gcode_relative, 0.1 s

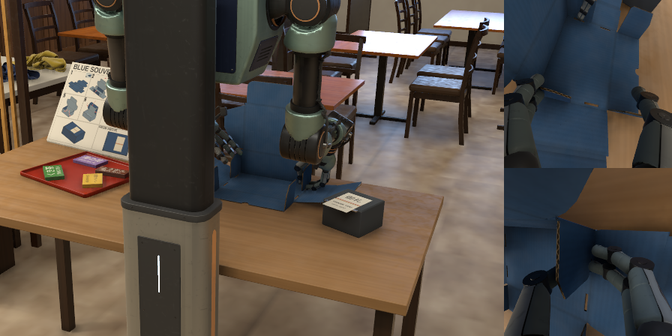R 498 -122 23, 28 41 -87, 12 -91 -39, 9, tips 0 -16 146, 12 13 144, -12 8 143. L 451 111 86, -1 -70 -71, -98 -14 16, 120, tips 0 69 145, 12 -67 147, -12 -69 146. Base. Camera -1281 -653 715, 88 35 -33, 38 -92 3

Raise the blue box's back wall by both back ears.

T1 G91 G1 X0.0 Y0.0 Z0.0 A0.0 B0.0 C0.0 S38.6
T1 M100 (thumb) 0.0 1.9 0.8
T1 M100 (index) 0.0 -1.6 -0.3
T1 M100 (middle) 0.0 3.8 -0.4
T2 G91 G1 X0.1 Y0.3 Z-0.1 A0.0 B0.0 C0.0 S120.5
